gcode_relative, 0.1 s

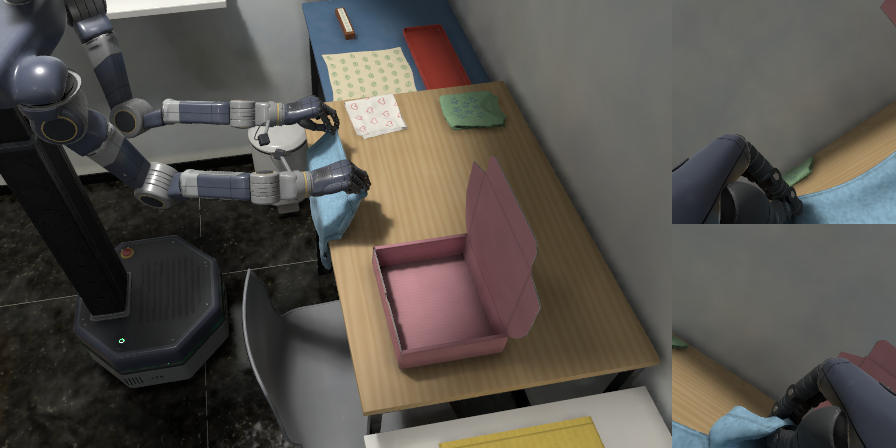R 696 -290 968, 71 6 -70, 71 0 71, 0, tips 15 38 125, 24 50 125, 7 51 127, -10 43 56, -22 42 51. L 664 -62 949, 71 -6 -71, -71 0 -71, 0, tips 13 -48 122, 22 -41 122, 6 -53 127, -10 -43 56, -22 -42 51. Base. Camera 485 -1222 1996, 10 62 -78, 99 -17 -1

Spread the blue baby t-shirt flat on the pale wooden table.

T1 G91 G1 X4.3 Y-0.2 Z-3.5 A-0.1 B0.1 C0.1 S0.6
T2 G91 G1 X3.9 Y0.0 Z-3.0 A0.0 B0.3 C0.0 S0.5
